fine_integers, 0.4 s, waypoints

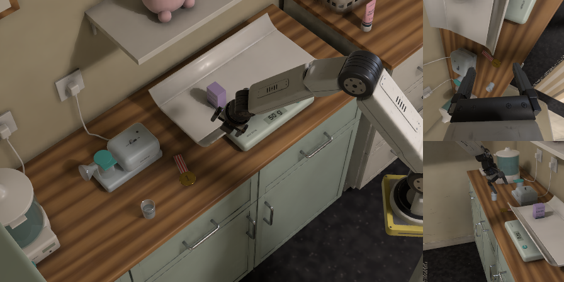R 597 -226 203, 28 -31 -91, -86 33 -38, 68. Camera 515 896 1687, 6 -58 -81, -100 -7 -3
59723,-22591,20280,-16478,25107,-6569,6800

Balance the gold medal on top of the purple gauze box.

66703,-18944,14124,-23661,20410,-6242,6800
